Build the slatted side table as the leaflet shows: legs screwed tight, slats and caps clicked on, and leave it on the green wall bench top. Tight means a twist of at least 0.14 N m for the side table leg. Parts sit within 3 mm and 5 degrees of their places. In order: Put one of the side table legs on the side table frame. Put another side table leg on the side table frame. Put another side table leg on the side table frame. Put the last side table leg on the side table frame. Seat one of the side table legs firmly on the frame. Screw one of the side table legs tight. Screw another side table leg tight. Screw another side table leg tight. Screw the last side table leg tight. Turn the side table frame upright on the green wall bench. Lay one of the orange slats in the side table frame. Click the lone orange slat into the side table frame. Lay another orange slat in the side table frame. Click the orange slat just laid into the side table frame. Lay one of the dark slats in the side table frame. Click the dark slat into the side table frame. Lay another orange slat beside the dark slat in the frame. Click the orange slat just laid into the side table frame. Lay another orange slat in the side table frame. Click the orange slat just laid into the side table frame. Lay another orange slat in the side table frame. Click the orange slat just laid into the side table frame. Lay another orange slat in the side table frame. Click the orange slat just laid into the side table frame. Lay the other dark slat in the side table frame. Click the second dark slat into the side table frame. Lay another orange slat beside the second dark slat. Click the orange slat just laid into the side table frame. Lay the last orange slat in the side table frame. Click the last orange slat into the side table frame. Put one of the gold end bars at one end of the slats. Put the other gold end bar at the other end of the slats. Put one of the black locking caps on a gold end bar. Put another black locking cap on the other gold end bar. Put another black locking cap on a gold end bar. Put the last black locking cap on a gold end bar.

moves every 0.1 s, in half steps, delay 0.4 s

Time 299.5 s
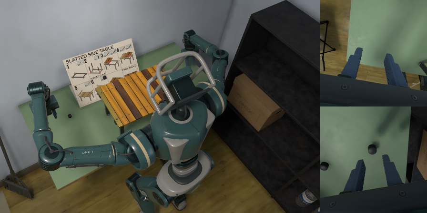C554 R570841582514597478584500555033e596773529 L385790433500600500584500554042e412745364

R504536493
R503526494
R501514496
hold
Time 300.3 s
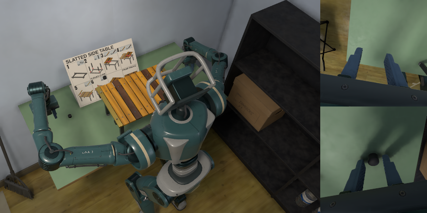C554 R571854579514597479584500555033e597777528 L385790433500600500584500554042e412745364

hold
hold
hold
hold
R500488500
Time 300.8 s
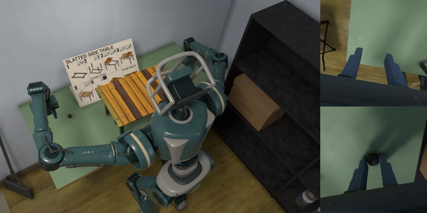C554 R571854579514597479584500555019e597777528 L385790433500600500584500554042e412745364

R500464497
R496436485
R488412463e546456487
R482400441
R479396424499502501500
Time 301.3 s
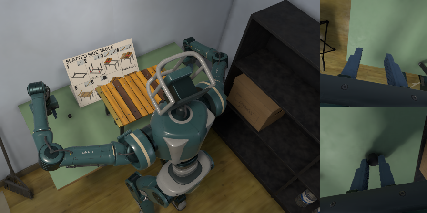C554 R571852579514597479584500555018e597777528 L385790433500600500584500554042e412745364

R476402416
R475408411497502500500
R472412406497502500500
R470414401497504500500
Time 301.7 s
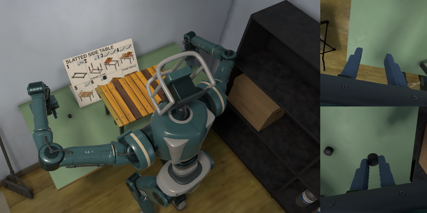C554 R568834570514597480584499555018e606769526 L385790433500600500584500554042e412745364

R470418401
R470422399497502500500
R469426394497502500500
R467428390497504500500
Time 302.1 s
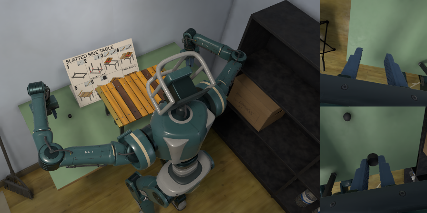C554 R563814552514597480584500554018e616765520 L385790433500600500584500554042e412745364

R467436390
R466440386e480474512
R467450385497502500500
R467462387
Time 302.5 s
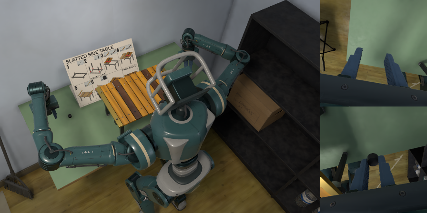C554 R557799531513597479585499552018e619762518 L385790433500600500584500554042e412745364

R472478400
R475494417 L500500500
R482508444
R490516470
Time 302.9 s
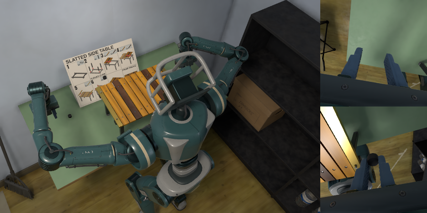C554 R550787508513597480586499551018e615758520 L385790433500600500584500554042e412745364

R496514490497500500500
hold
hold
hold
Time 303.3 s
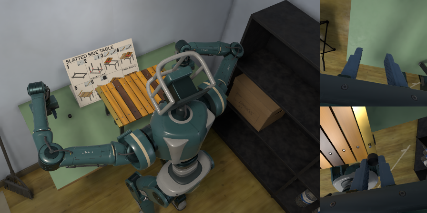C554 R546787493513597479586499551018e608754524 L385790433500600500584500554042e412745364

R500516500
R500530500
R501534499499502501500
R500528500
R500524500
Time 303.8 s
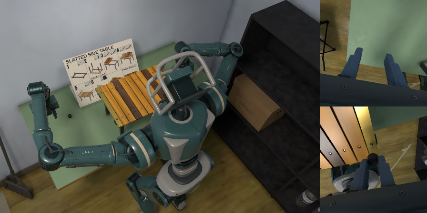C554 R545788492513597478586500551018e608755524 L385790433500600500584500554042e412745364

R499518499
R500514500
R500512500
hold
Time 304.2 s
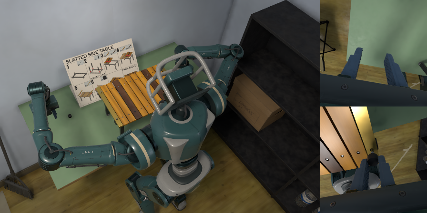C554 R545794492512597477587501550018e609757524 L385790433500600500584500554042e412745364

hold
hold
R500506500
R500512500
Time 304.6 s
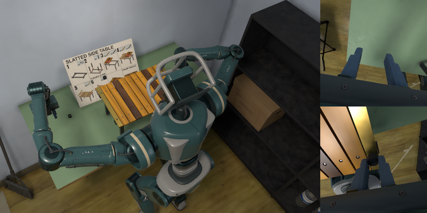C554 R545798492512597477587501550018e610758524 L385790433500600500584500554042e412745364

R500514500
R500514500
R500514500
R500514500500498500500
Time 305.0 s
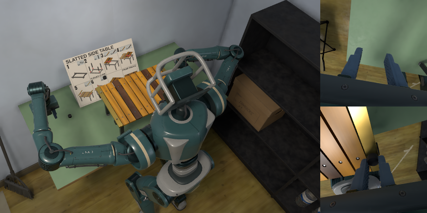C554 R545799492512597478587501550018e610759524 L385790433500600500584500554042e412745364

R500508500
R500502500
R501500499
hold
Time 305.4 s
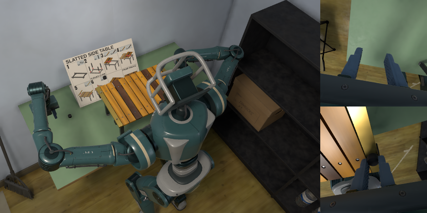C554 R545799492512597478587500550018e610759524 L385790433500600500584500554042e412745364

hold
R500500500500500500513 L500500500500500500490
L500500500
hold
hold
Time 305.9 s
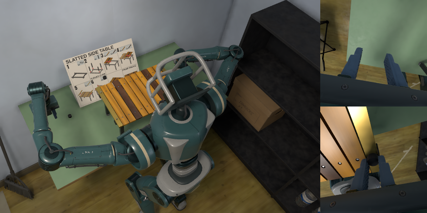C554 R545799492513597478586500551018e610759524 L385790433500600500584500554042e412745364

R500490500 L500508511
R500474500 L502522533
R500460517501506499500e503480497 L504542559
R504454545506518497500e513484493 L506560583
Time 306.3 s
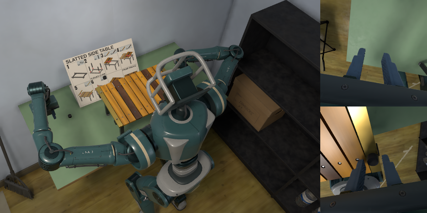C554 R545799492513597478586500551031e610759524 L385790433500600500584500554032e412745364

R507458582511536497500 L506576600
R507472616518554498500 L506584606
R506486637524570498500 L507588605
R508498644524578498500 L506592600
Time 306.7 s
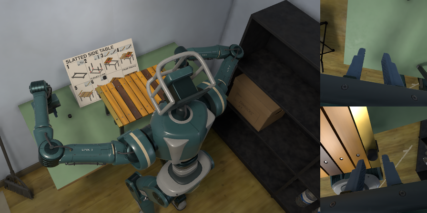C554 R545794493513597478587500550031e609757524 L385794439500600500584500555032e411745370

R508508641521578501500 L506596592
R509512643521576504500 L504602585
R508510630518562504500 L504596568
R506508609514540503500 L502586544503500500500
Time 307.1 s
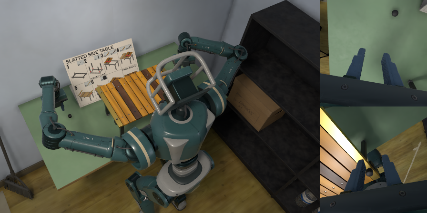C554 R547788515507599486599495515031e614757521 L386811460500600499584500554032e409748390

R506506581509522503500 L500568525
R504504554 L499546510
R502502530e496492501 L500524503
R500502511e500492500 Le501498504
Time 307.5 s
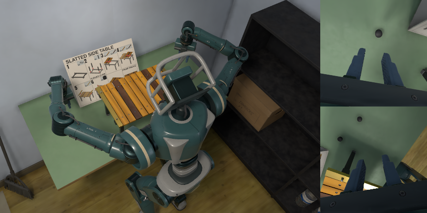C554 R549789543501600496593498464031e615758521 L387831478500600499584501555032e412759410

hold
hold
L500502500
L500512500
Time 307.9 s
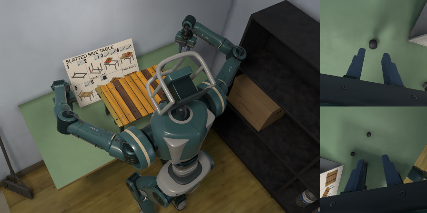C554 R550790555500600499589500455031e613758522 L387842481500600500584500555032e414765414

L497530500
L499544501
L499546501
L500540500
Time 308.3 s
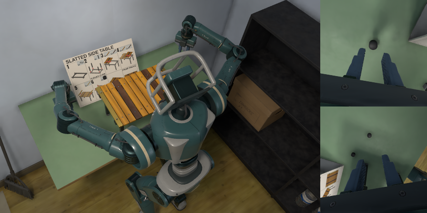C554 R550790555500600500589500455031e613758522 L387842481500600500584500555032e414765415

L500532500
L500520500
hold
L500502500
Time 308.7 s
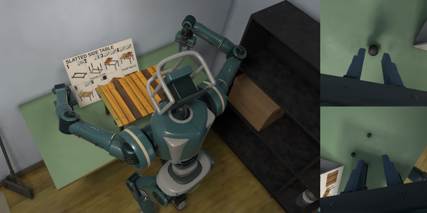C554 R550790555500600500589500455031e613758522 L387850481500600500584500555032e415769417

hold
L500500500
L500500500500500500468
hold
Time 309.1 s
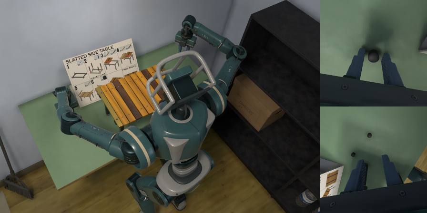C554 R550790555500600500589500455031e613758522 L387854481500600500584500555032e416772418

hold
hold
hold
hold
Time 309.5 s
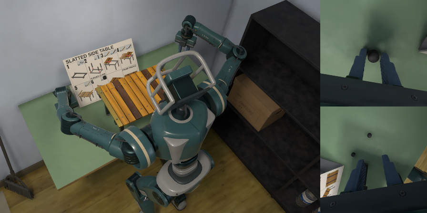C554 R550790555500600500589500455031e613758522 L387854481500600500584500555022e416772418

L500488500
L501466501
L510436501
L524410501
L538392501
L551388502
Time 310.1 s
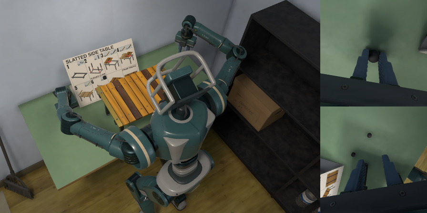C554 R550790555500600500589500455031e613758522 L387854481500600500584500555019e416772417

L558390503499502499500
L562392505e507434487
L567394503499502499500
L572394503
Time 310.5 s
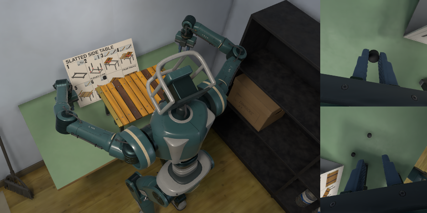C554 R550790555500600500589500455031e613758522 L392837481500600500584500555019e413761412

L576400504499502499500
L582406507
L586414509500502500500
L588428507500502500500
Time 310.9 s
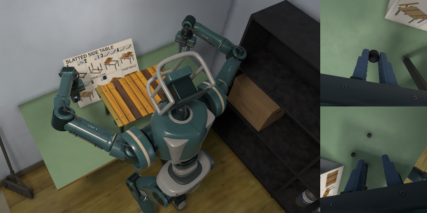C554 R550790555500600500589500455031e613758522 L404814482500600500584500554019e414748409

L582450507
L571476505
L550498503
L525510502
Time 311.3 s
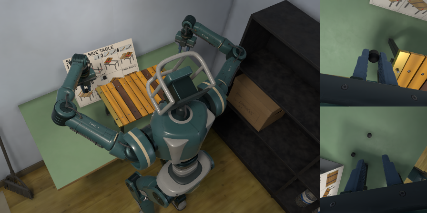C554 R550790555500600500589500455031e613758522 L421794483500600500585500553019e417737409

L507512501
L500508500
hold
hold
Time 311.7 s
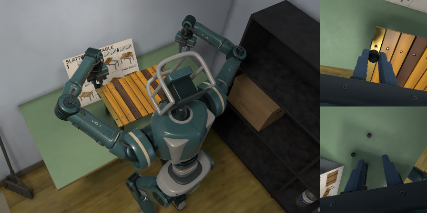C554 R550790555500600500589500455031e613758522 L436788484500600500585500552019e420733411

L500512500500502500500e501498501
L500526500
L500530500
L500530500
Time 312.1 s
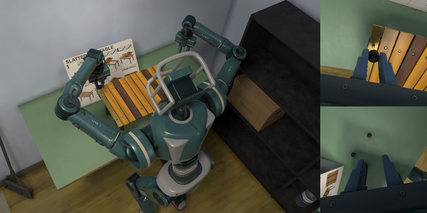C554 R550790555500600500589500455031e613758522 L437789485500600500585500552019e420733412

L500524500501500501500
L500518500
L500514500
L500512500
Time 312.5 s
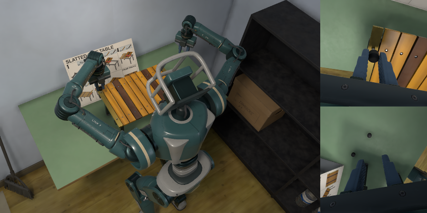C554 R550790555500600500589500455031e613758522 L437793485500600500586500551019e420734412

hold
L500506500
L500502500
hold
